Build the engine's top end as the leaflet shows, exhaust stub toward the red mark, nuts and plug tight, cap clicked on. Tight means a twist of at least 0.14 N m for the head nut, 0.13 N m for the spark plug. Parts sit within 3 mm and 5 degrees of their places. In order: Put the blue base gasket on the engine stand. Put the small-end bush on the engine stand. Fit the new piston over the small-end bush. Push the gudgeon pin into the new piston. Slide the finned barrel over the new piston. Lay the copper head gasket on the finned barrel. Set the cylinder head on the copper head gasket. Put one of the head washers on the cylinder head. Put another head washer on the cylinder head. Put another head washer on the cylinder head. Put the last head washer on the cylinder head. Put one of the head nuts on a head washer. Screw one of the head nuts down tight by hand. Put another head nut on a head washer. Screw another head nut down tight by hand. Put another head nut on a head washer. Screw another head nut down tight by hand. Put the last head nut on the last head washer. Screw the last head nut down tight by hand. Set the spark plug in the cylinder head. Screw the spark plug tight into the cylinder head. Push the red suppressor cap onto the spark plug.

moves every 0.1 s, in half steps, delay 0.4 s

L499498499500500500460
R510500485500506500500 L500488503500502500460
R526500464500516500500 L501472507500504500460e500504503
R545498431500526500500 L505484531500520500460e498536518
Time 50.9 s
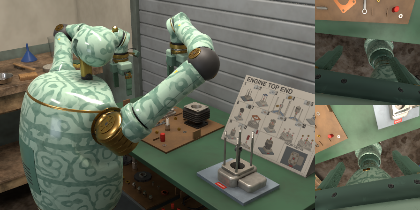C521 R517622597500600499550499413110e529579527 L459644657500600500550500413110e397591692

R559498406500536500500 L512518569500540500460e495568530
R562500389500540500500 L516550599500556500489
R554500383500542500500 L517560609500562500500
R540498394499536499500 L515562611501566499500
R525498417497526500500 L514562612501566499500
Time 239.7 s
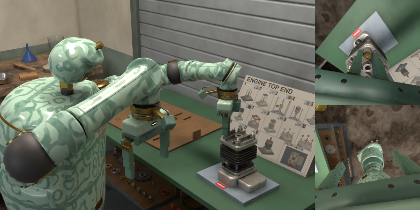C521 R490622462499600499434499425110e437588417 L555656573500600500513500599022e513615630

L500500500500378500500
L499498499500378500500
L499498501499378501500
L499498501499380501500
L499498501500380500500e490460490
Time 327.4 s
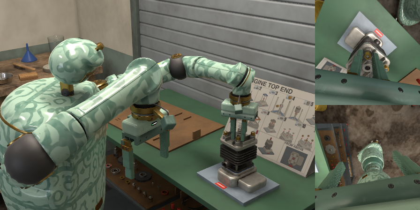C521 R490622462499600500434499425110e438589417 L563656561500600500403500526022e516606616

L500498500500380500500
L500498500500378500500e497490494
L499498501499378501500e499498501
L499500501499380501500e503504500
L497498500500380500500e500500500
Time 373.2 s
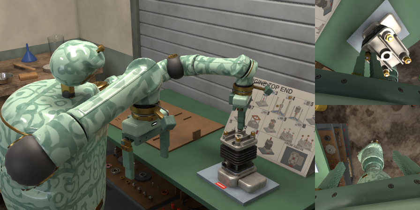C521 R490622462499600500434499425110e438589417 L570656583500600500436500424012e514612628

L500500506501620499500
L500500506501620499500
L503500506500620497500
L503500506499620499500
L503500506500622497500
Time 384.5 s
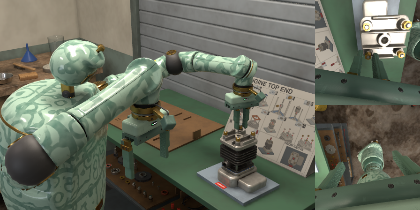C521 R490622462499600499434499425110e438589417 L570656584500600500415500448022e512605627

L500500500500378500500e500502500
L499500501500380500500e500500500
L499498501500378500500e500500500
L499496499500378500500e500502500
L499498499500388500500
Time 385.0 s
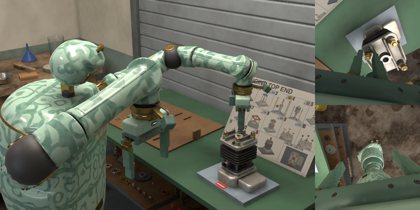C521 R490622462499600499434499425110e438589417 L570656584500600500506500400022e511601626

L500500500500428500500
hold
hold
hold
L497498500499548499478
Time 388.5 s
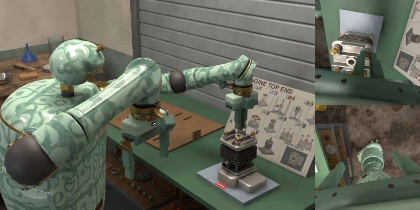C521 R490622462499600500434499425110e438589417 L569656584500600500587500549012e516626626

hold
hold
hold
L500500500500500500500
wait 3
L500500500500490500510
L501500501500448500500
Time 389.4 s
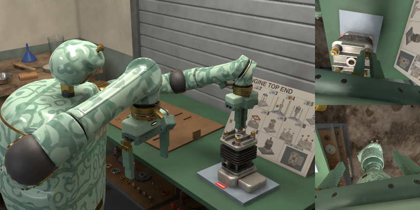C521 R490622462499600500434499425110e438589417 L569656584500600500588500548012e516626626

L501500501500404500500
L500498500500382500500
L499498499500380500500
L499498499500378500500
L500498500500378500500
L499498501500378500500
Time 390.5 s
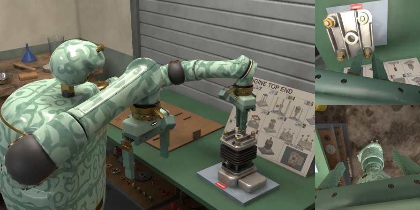C521 R490622462499600499434499425110e438589417 L570656584500600500454500589022e514615628

L499498501500380500500
L499498501499378501500
L499498501499380501500e492468494
L500498500500380500500
L500498500500378500500
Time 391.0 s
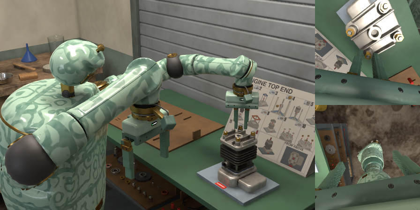C521 R490622462499600499434499425110e438589417 L570656584501600501400501500022e513608628

L497496500500378500500
L499498501500378500500e497490497
L499498501500378500500e500498500
L500500500500380500500e501506501
L499500499500378500500e500502500
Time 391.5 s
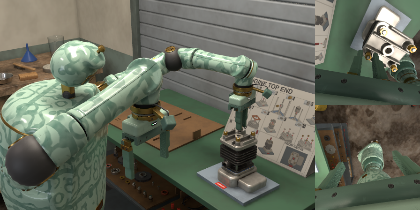C521 R490622462499600500434499425110e438589417 L570656584500600500463501407022e511601626

L499500499500380500500e499496499
L499498501499386499500e500500503
L499498501499428499500
L499500501500472500500
L500498500500496500500
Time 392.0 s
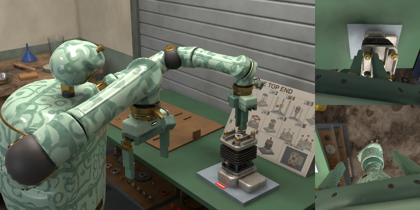C521 R490622462499600500434499425110e438589417 L570656584500600501558501418022e511600626

hold
L497498500500508500478
L499498499500550500500
L500500500500594500500
L500500500500618500500
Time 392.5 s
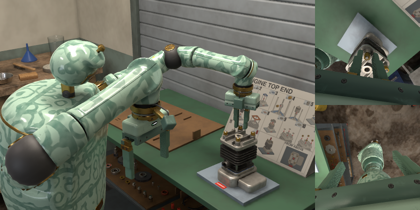C521 R490622462499600500434499425110e438589417 L570656584500600501587500450022e511601626

L499500501500622500500
L499500501500622500500
L499500501500622500500
L499500501500624500500
L499500501500620500500
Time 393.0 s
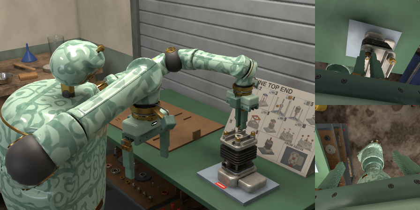C521 R490622462499600500434499425110e438589417 L570656584500600501537500407012e512606627

L499500504500622500500
L499500504500622500500
L499500504501622499500
L500500506501622499500
L500500506501622499500
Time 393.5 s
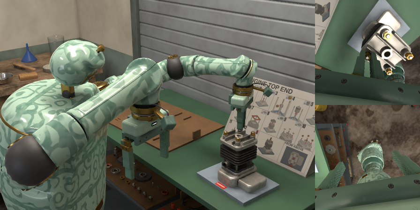C521 R490622462499600500434499425110e438589417 L570656583500600500426500432012e514614628

L501500504500622497500
L503500506500622497500
L503500506500624497500
L503500506500622497500
L504500504500618497500e501516496
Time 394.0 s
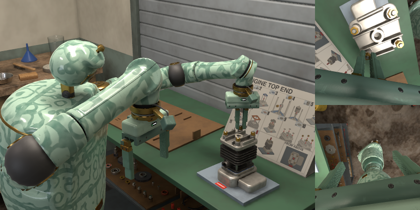C521 R490622462499600500434499425110e438589417 L569656583500600500403500524012e515621627

L504500504500592497500
L504500504500562497500e500502500
L504500504500546497500e500496503
L504500504500542497500
L504500504501544499500e500498500
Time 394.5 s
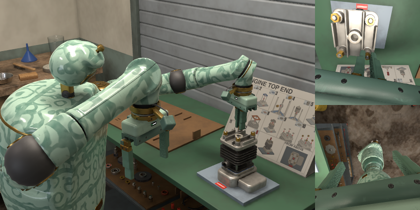C521 R489622462499600500434499425110e438589417 L569656584500600500480500598012e516626626

L506500503501544499500
L504500501500542497500
L504500501500540497500e500498503
L504500501499532499500
L501500501500492500500e500502500
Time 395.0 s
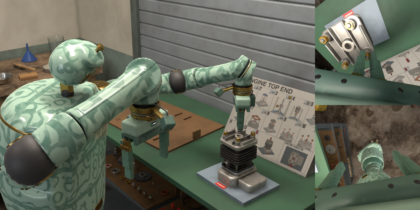C521 R490622462499600500434499425110e438589417 L569656584500600500517500599012e516625626

Le500506497
hold
hold
hold
hold
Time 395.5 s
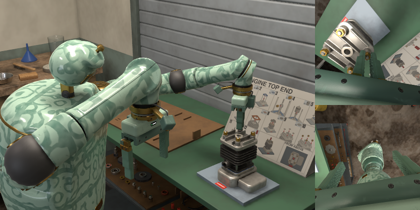C521 R490622462499600500434499425110e438589417 L569656584500600500533500594012e516626626

L500500500500528500500e499500501
L500500500499554499500e500498503
L500500500499546499500
hold
hold
hold
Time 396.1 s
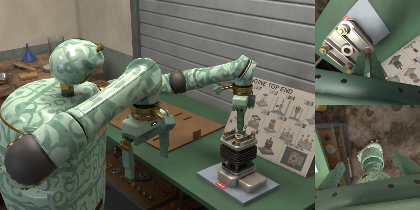C521 R490622462499600500434499425110e438589417 L569656584500600500544500590012e516626626

hold
L500500500500502500512
hold
hold
hold
hold
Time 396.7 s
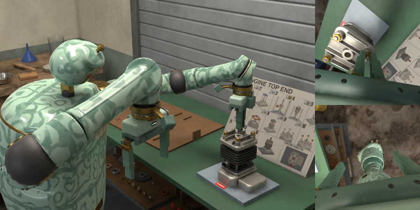C521 R490622462499600500434499425110e438589417 L569656584500600500555500583013e516626626

hold
L494478506500494500512
L487462518500482500500e488460522
L465468553500448500500e468454562
L444492588500414500500
L431514606500396500500
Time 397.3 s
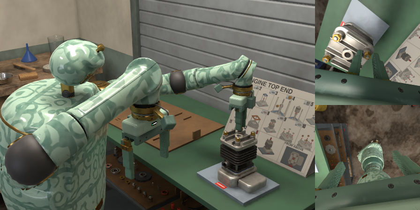C521 R490622462499600500434499425110e438589417 L569655584500600500555500584037e516625626

L428530612500390503500
L426538611500388503500
L426540611500388503500
L426540611499390501500
L426540611499390501500
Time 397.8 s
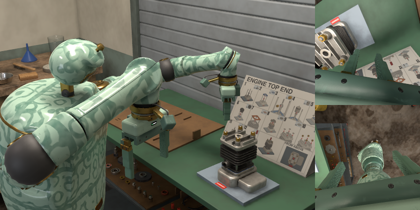C521 R490622462499600500434499425110e438589417 L553655608501600500476500597037e502619649

L428540609500390503500
L429540611500388503500
L429540611500388503500
L428540609500390503500
L428540609501392501500
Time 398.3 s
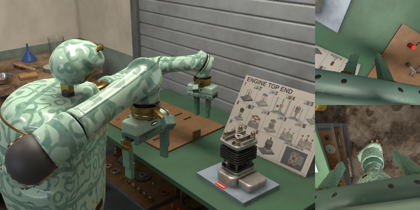C521 R490622462499600500434499425110e438589417 L534666635501600499406501533037e475625669

L429540608501392501500e402516511
L431538609501390501500e409516504
L433538604500396500500e421510499
L446536583500418500500e438506496
L460530559501442501500
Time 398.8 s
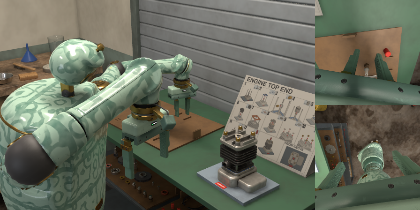C521 R490622462499600500434499425110e438589417 L517675660501600500415500447037e447630675

L480518531501470501500
hold
hold
hold
L501516501500498500500
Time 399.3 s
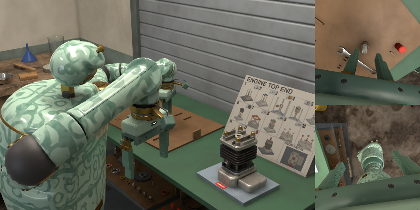C521 R490622462499600500434499425110e438589417 L505684679500600500464500407037e433632675

L504536504
L501548504500498500500
L501550501e503516500
L500546500e503516500
L500540500e501516499
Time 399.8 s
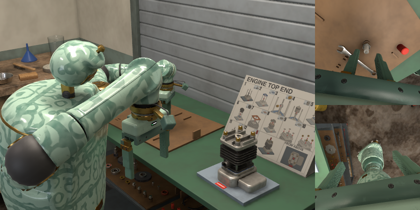C521 R490622462499600500434499425110e438589417 L505687679500600500466500406037e433632675

L497524500e499508499
hold
hold
hold
hold
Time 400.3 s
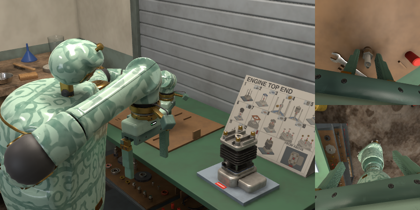C521 R490622462499600499434499425110e438590417 L505699680500600500466500406037e434636675

hold
L500500500500500500464
hold
hold
L500498500
